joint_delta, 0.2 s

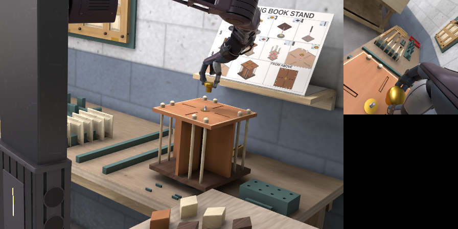R joints 73 40 -99 80 122 -50 -74, 485 -94 340, -3 6 -100, -7 100 6, 30, tips 13 16 105, 20 59 105, 5 59 105, -9 36 47, -18 35 43. Torso joints 924. Base. Camera -729 -1256 696, 65 71 -27, 75 -66 6

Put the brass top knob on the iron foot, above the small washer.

R488477510467499435410485t502519496i500491498m501491497r500500500l500500500 B500500500
